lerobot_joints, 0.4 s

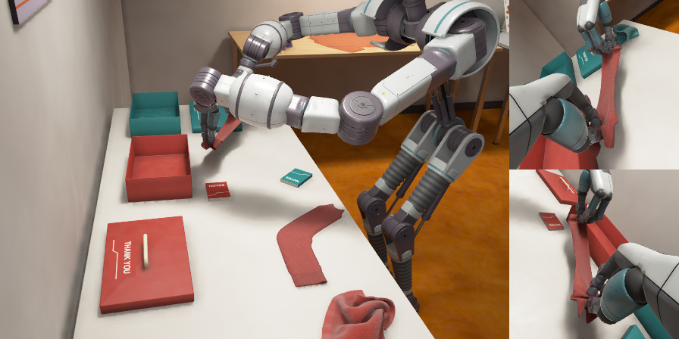R joints 88 63 -71 119 57 -58 34, 677 -217 138, 1 1 -100, 90 43 1, 0, tips 22 52 151, 30 70 154, 6 67 152. L joints 93 21 -61 65 95 -79 -61, 833 -5 140, 1 -2 -100, 13 99 -2, 0, tips 23 -52 152, 30 -70 154, 6 -67 153. Torso joints 463. Base. Camera 1166 1404 789, -29 -83 -47, -95 32 2
{"right_j1.pos": 87.6, "right_j2.pos": 63.0, "right_j3.pos": -71.3, "right_j4.pos": 118.8, "right_j5.pos": 56.6, "right_j6.pos": -58.2, "right_j7.pos": 34.1, "right_grip.pos": 0, "right_thumb_x.pos": 22.1, "right_thumb_y.pos": 51.5, "right_thumb_z.pos": 150.8, "right_index_x.pos": 29.9, "right_index_y.pos": 70.0, "right_index_z.pos": 153.6, "right_middle_x.pos": 5.8, "right_middle_y.pos": 66.9, "right_middle_z.pos": 152.1, "left_j1.pos": 92.9, "left_j2.pos": 20.6, "left_j3.pos": -61.4, "left_j4.pos": 64.9, "left_j5.pos": 95.3, "left_j6.pos": -78.8, "left_j7.pos": -61.3, "left_grip.pos": 0, "left_thumb_x.pos": 22.6, "left_thumb_y.pos": -52.1, "left_thumb_z.pos": 151.6, "left_index_x.pos": 30.1, "left_index_y.pos": -70.0, "left_index_z.pos": 154.5, "left_middle_x.pos": 5.9, "left_middle_y.pos": -67.4, "left_middle_z.pos": 152.8, "t1.pos": 462.6, "forward.pos": 0.0, "left.pos": 0.0, "turn_left.pos": 0.0}

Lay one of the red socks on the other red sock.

{"right_j1.pos": 90.3, "right_j2.pos": 59.2, "right_j3.pos": -70.6, "right_j4.pos": 118.0, "right_j5.pos": 57.4, "right_j6.pos": -62.2, "right_j7.pos": 35.4, "right_grip.pos": 0, "right_thumb_x.pos": 22.9, "right_thumb_y.pos": 60.2, "right_thumb_z.pos": 147.7, "right_index_x.pos": 29.6, "right_index_y.pos": 62.0, "right_index_z.pos": 150.6, "right_middle_x.pos": 5.8, "right_middle_y.pos": 66.4, "right_middle_z.pos": 151.9, "left_j1.pos": 94.9, "left_j2.pos": 21.5, "left_j3.pos": -60.5, "left_j4.pos": 62.6, "left_j5.pos": 96.9, "left_j6.pos": -81.5, "left_j7.pos": -63.2, "left_grip.pos": 0, "left_thumb_x.pos": 23.1, "left_thumb_y.pos": -62.1, "left_thumb_z.pos": 148.2, "left_index_x.pos": 29.9, "left_index_y.pos": -59.1, "left_index_z.pos": 150.4, "left_middle_x.pos": 6.0, "left_middle_y.pos": -66.0, "left_middle_z.pos": 152.1, "t1.pos": 462.8, "forward.pos": -0.1, "left.pos": 0.0, "turn_left.pos": 0.0}
